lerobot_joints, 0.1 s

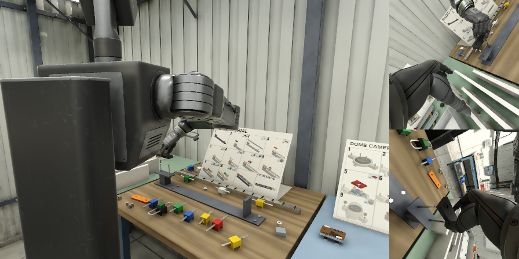R joints 74 12 -87 62 123 -72 -127, 514 74 155, 20 46 -86, -92 40 0, 15, tips 13 20 104, 13 57 105, 5 38 53, -8 35 47, -18 35 43. L joints 96 73 -102 103 102 -48 -20, 513 301 234, -1 0 -100, -71 71 0, 60, tips 13 11 103, 13 -88 104, 5 -37 62, -8 -34 55, -18 -32 50. Torso joints 830. Base. Camera -438 -373 454, 94 29 -17, 30 -96 -1
{"right_j1.pos": 74.3, "right_j2.pos": 11.6, "right_j3.pos": -86.8, "right_j4.pos": 62.1, "right_j5.pos": 122.7, "right_j6.pos": -72.0, "right_j7.pos": -126.8, "right_grip.pos": 19, "right_thumb_x.pos": 12.7, "right_thumb_y.pos": 19.9, "right_thumb_z.pos": 104.4, "right_index_x.pos": 12.9, "right_index_y.pos": 57.2, "right_index_z.pos": 105.3, "right_middle_x.pos": 5.3, "right_middle_y.pos": 37.7, "right_middle_z.pos": 52.9, "right_ring_x.pos": -8.0, "right_ring_y.pos": 35.3, "right_ring_z.pos": 47.1, "right_little_x.pos": -18.2, "right_little_y.pos": 34.7, "right_little_z.pos": 43.1, "left_j1.pos": 95.9, "left_j2.pos": 73.3, "left_j3.pos": -102.0, "left_j4.pos": 103.3, "left_j5.pos": 102.5, "left_j6.pos": -48.3, "left_j7.pos": -20.2, "left_grip.pos": 75, "left_thumb_x.pos": 12.7, "left_thumb_y.pos": 10.6, "left_thumb_z.pos": 103.2, "left_index_x.pos": 12.8, "left_index_y.pos": -87.6, "left_index_z.pos": 104.3, "left_middle_x.pos": 5.0, "left_middle_y.pos": -36.6, "left_middle_z.pos": 62.4, "left_ring_x.pos": -8.3, "left_ring_y.pos": -33.7, "left_ring_z.pos": 55.4, "left_little_x.pos": -17.7, "left_little_y.pos": -32.4, "left_little_z.pos": 50.4, "t1.pos": 830.3, "forward.pos": 0.0, "left.pos": 0.0, "turn_left.pos": 0.0}

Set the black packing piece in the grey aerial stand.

{"right_j1.pos": 72.9, "right_j2.pos": 10.5, "right_j3.pos": -86.9, "right_j4.pos": 59.5, "right_j5.pos": 122.3, "right_j6.pos": -72.7, "right_j7.pos": -128.7, "right_grip.pos": 0, "right_thumb_x.pos": 13.9, "right_thumb_y.pos": 35.6, "right_thumb_z.pos": 100.5, "right_index_x.pos": 14.8, "right_index_y.pos": 41.5, "right_index_z.pos": 100.5, "right_middle_x.pos": 5.3, "right_middle_y.pos": 37.8, "right_middle_z.pos": 52.9, "right_ring_x.pos": -8.1, "right_ring_y.pos": 35.4, "right_ring_z.pos": 46.8, "right_little_x.pos": -17.9, "right_little_y.pos": 34.7, "right_little_z.pos": 43.1, "left_j1.pos": 95.9, "left_j2.pos": 73.2, "left_j3.pos": -102.0, "left_j4.pos": 103.3, "left_j5.pos": 102.5, "left_j6.pos": -48.3, "left_j7.pos": -20.2, "left_grip.pos": 74, "left_thumb_x.pos": 12.7, "left_thumb_y.pos": 10.4, "left_thumb_z.pos": 103.3, "left_index_x.pos": 13.1, "left_index_y.pos": -89.1, "left_index_z.pos": 104.2, "left_middle_x.pos": 5.5, "left_middle_y.pos": -36.2, "left_middle_z.pos": 63.0, "left_ring_x.pos": -8.4, "left_ring_y.pos": -33.8, "left_ring_z.pos": 55.1, "left_little_x.pos": -17.4, "left_little_y.pos": -32.4, "left_little_z.pos": 50.2, "t1.pos": 830.3, "forward.pos": 0.1, "left.pos": 0.0, "turn_left.pos": 0.0}
